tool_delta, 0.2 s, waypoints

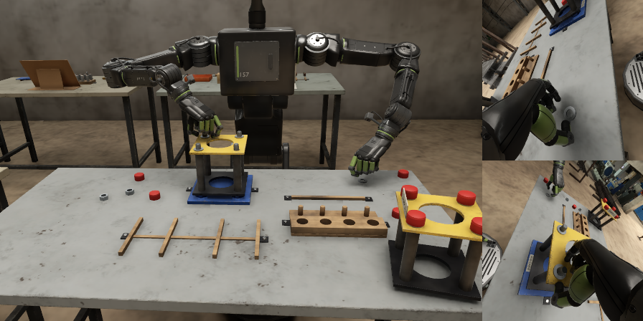R -127 398 1129, 0 100 0, 92 0 -39, 27, tips 16 17 107, 17 75 108, 7 44 68, -10 41 60, -22 41 55. L 390 539 1113, 0 100 0, 88 0 47, 25, tips 16 -19 107, 16 -75 107, 6 -44 74, -10 -40 66, -21 -39 59. Base. Camera 1359, -1 39 92, 100 3 0

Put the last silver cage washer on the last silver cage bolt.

R497496482500500500502t501500499i499502499m500500505r500499502l501498503 L500500500500500500501t500500500i500500500m500500500l501501499 B500500500
